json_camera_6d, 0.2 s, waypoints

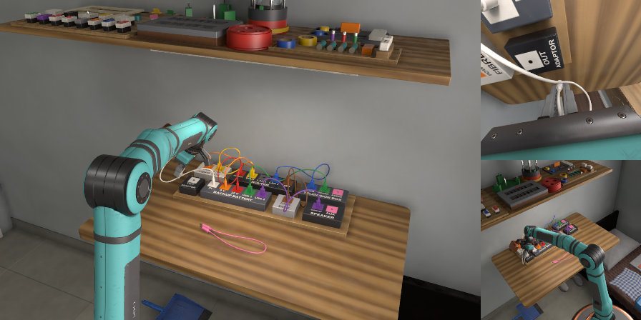R -230 45 1516, -45 69 57, -35 45 -82, 10. Base. Camera 864, 1 -88 -48
{"arm": {"position": [-0.230, 0.045, 1.516], "rotation": [0.822, 0.568, -0.042, -0.351, 0.447, -0.823], "gripper": 0.010}, "base": [0.000, 0.000, 0.000]}

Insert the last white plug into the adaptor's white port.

{"arm": {"position": [-0.227, 0.040, 1.519], "rotation": [0.882, 0.454, -0.127, -0.350, 0.450, -0.821], "gripper": 0.000}, "base": [0.000, 0.000, 0.000]}
